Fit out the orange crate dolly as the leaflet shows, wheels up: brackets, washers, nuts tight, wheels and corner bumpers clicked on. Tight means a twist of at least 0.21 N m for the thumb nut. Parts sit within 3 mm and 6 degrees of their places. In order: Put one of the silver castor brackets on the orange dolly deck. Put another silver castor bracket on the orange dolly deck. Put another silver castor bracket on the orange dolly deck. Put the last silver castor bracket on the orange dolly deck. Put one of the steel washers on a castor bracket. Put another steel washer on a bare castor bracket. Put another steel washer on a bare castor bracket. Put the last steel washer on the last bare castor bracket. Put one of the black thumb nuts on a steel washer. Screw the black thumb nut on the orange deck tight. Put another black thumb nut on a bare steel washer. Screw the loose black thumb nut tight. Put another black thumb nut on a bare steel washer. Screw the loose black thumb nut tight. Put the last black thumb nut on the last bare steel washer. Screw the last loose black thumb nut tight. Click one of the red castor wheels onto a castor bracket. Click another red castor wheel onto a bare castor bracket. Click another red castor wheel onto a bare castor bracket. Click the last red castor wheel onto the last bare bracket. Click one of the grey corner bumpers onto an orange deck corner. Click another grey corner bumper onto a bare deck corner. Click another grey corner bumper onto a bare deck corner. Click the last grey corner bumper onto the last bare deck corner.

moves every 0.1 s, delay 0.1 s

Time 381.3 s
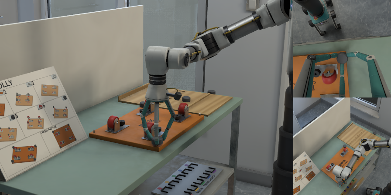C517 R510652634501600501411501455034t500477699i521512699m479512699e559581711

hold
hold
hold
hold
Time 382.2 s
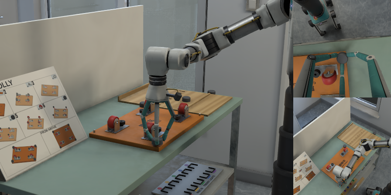C517 R510652634501600501411501455034t500477699i521512699m480512699e559582712

R501507500t500545479i445468466m556468464
R501509499m555467465
R502511499t500542481i444466464m554465464
R501513499t500541482
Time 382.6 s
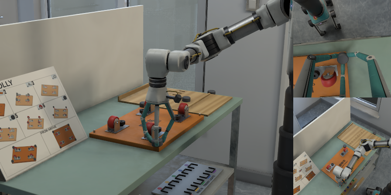C517 R510654634501600500411501455031t500480697i520512699m482513698e559582711

R501515499i444467465
R501518500t500542481m553466466
R502518500t500544480i445469467m553468468
R502516500
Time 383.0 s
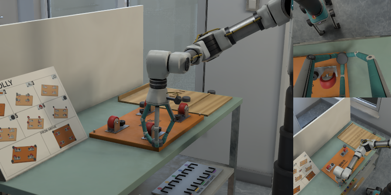C517 R510655634499600500411499455030t500478697i520510697m483512697e560583711

R502512500
R502508500
R502504500
R502501500
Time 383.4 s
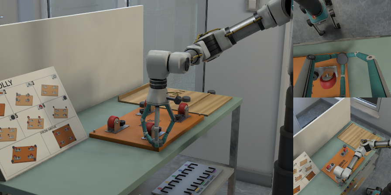C517 R510655634500600500411500455030t500479697i519511697m483513697e560583711

hold
R502501500
hold
hold
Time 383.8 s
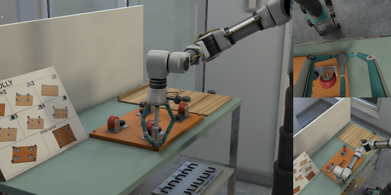C517 R510655634500600500411500455030t500479697i520511698m483513697e560583711

R502498499t500538484i452472474m545471475
R502496499t500532488i459477480m538475481
Rt500528491i464479484m533478485
R501496499t500525492i468481486m530480487
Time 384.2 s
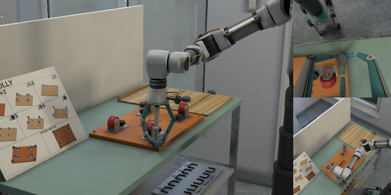C517 R510655634500600500411500455031t500479697i520512698m483513697e560583712

Rt500523493i470483488m528481489
Rt500521493i472484489m526482489
Rt500520494i473484490m525483490
Ri474485490m524484490
R501499499500500500500t500519494m523484491
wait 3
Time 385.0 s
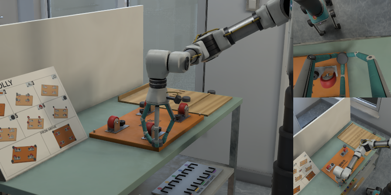C517 R510655634500600500411500455032t500478698i520512699m482513698e560583712

R501499499500500500500
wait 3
Rt500518494i476486491m523486491
Rt500509498i488493497m511493497
Rt500499500i500500501m500500501
Ri501500500m499500500
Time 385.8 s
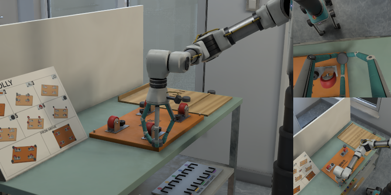C517 R510655634500600500411500455033t500478698i521512699m481513698e560583712

Rt500499500i501501500m499501500
Rt500499499i501501499m499501499
Rt500497500i502501500m498501500
Rt500493500i505503500m494502500
Rt500494501m494501501
Rt500496501m495501501
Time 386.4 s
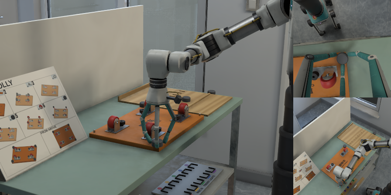C517 R510655634500600500411500455046t500471698i526515699m476516699e560583712

hold
R501491499
R501477499501501500500t500499500m499500500
R502463503
R504452507i501501500m499500500
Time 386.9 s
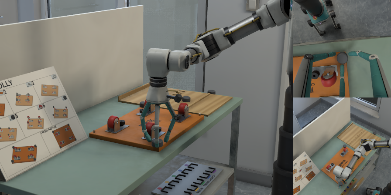C517 R510653634500600500411500455051t500468699i527516699m473516699e559582712

R509452520t500499500m499500500
R515459535e501476541
R521471551e509475557
R525482562e519480565
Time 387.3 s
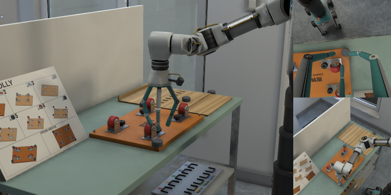C517 R512638640500600500410500456053t500467699i528517699m472516699e558577718

R528491568500500499500e529489567
R530496570
R530498571
R530499571
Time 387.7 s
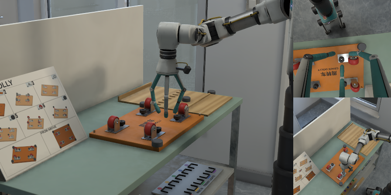C517 R520634661500600500410500456053t500467699i528517699m472516699e566572740

R530499571
R530499571
R530499571
R529499571
